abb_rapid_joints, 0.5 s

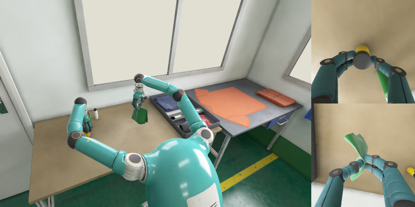R joints 145 37 -75 64 110 -108 -45, 547 2 1012, -1 0 -100, -31 95 1, 0, tips 0 -6 143, 12 9 145, -12 8 145. L joints 118 74 -72 65 -84 98 44, 629 381 863, 0 1 -100, 90 43 0, 34, tips 0 25 145, 12 -25 146, -12 -27 146. Torso joints 302. Base. Camera -370 435 1727, 70 -45 -55, -49 -87 8
T_ROB_R: MoveAbsJ [145.0,37.2,-74.6,64.0,109.9,-107.5,-45.4], vmax, fine, tool0;
T_ROB_R: g_MoveTo 0.0;
T_ROB_R: Set_thumb [0.0,-6.0,142.7];
T_ROB_R: Set_index [11.5,8.7,145.1];
T_ROB_R: Set_middle [-11.5,8.4,145.0];
T_ROB_L: MoveAbsJ [117.7,74.0,-72.3,65.5,-84.4,98.0,44.2], vmax, fine, tool0;
T_ROB_L: g_MoveTo 34.1;
T_ROB_L: Set_thumb [0.0,25.1,145.1];
T_ROB_L: Set_index [11.5,-25.4,146.3];
T_ROB_L: Set_middle [-11.5,-26.8,146.2];
Set_torso [302.2];
Set_base [0.0,0.0,0.0];

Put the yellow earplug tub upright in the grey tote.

T_ROB_R: MoveAbsJ [144.7,39.0,-73.9,67.3,110.4,-107.7,-46.2], vmax, fine, tool0;
T_ROB_R: Set_thumb [0.0,10.6,133.6];
T_ROB_R: Set_index [11.5,-6.4,138.0];
T_ROB_R: Set_middle [-11.5,-5.5,138.7];
T_ROB_L: MoveAbsJ [120.3,74.0,-74.4,64.5,-83.3,98.7,43.8], vmax, fine, tool0;
T_ROB_L: g_MoveTo 19.3;
T_ROB_L: Set_thumb [0.0,14.1,141.8];
T_ROB_L: Set_index [11.5,-18.1,145.0];
T_ROB_L: Set_middle [-11.5,-17.1,144.2];
Set_torso [303.4];
Set_base [0.0,0.2,0.0];
